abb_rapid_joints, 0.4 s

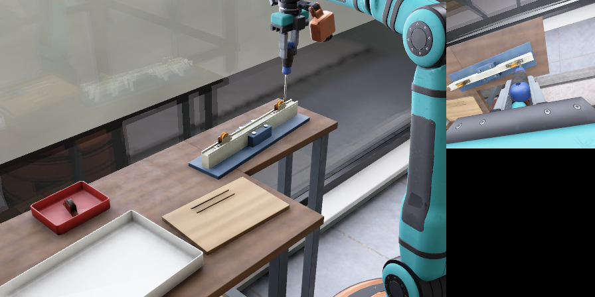R joints 11 2 92 0 86 165, 671 -112 232, -1 1 -100, 8 -100 -1, 31. Camera -470 968 817, 70 -51 -50, -60 -80 -1
MoveAbsJ [10.6,2.4,91.7,0.4,86.3,164.6], vmax, fine, tool0;
g_MoveTo 31.1;

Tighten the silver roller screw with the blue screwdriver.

MoveAbsJ [10.4,2.2,91.5,-0.1,86.5,165.2], vmax, fine, tool0;
g_MoveTo 21.6;
